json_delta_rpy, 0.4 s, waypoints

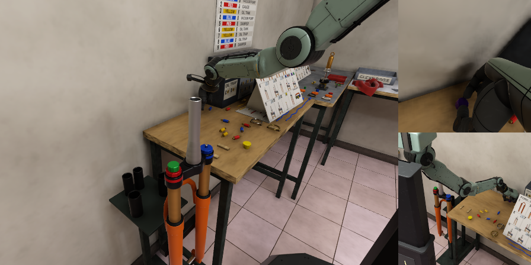R 693 -354 223, 14 3 -99, 40 -92 2, 8, tips 23 36 129, 25 72 131, 8 54 76, -14 52 67. Base. Camera 300 551 622, 35 -80 -48, -91 -42 3

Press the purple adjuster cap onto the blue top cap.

{"arm": {"position": {"x": -3.6, "y": 6.5, "z": 3.4}, "grip": 0.00, "thumb": {"thumb_x": 0.7, "thumb_y": 8.7, "thumb_z": -3.6}, "index": {"index_x": 1.4, "index_y": -8.6, "index_z": -4.2}, "middle": {"middle_x": 0.0, "middle_y": -0.4, "middle_z": 0.2}, "ring": {"ring_x": 0.0, "ring_y": 0.0, "ring_z": -0.1}}}
